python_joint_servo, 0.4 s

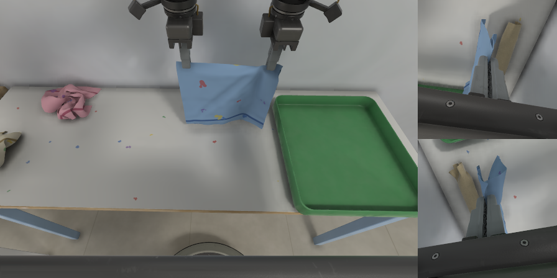R joints 126 15 -119 89 -70 32 73, 569 -156 260, 5 0 -100, -100 2 -5, 2. L joints 125 1 -118 79 -69 36 75, 573 57 263, 5 0 -100, 100 -2 5, 2. Torso joints 642. Base. Head 0 55. Camera 122 0 567, 57 0 -82, 0 -100 0
right.servo_j([2.201, 0.255, -2.084, 1.557, -1.230, 0.561, 1.273])
right.gripper.move(0.002)
left.servo_j([2.179, 0.024, -2.060, 1.381, -1.209, 0.631, 1.315])
left.gripper.move(0.002)
torso.move(0.642)
base.move(0.000, 0.000, 0.000)
head.move(0.001, 0.959)

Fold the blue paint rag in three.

right.servo_j([2.188, 0.261, -2.080, 1.575, -1.225, 0.542, 1.288])
right.gripper.move(0.003)
left.servo_j([2.167, 0.032, -2.054, 1.402, -1.204, 0.609, 1.331])
left.gripper.move(0.003)
head.move(0.002, 0.959)
